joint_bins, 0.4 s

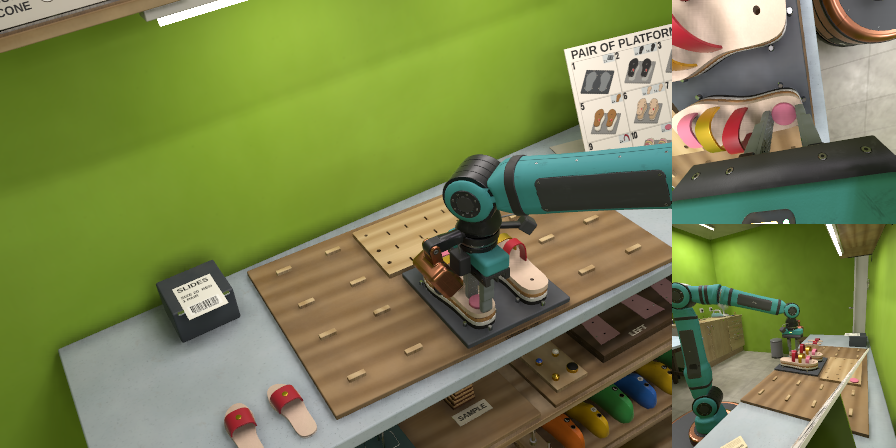R joints -13 -7 114 0 73 -56, 564 116 896, 0 0 -100, -94 35 0, 32. Camera 15 870 1746, 62 -53 -58, -71 -69 -13

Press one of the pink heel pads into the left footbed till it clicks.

128 128 129 128 127 128 0
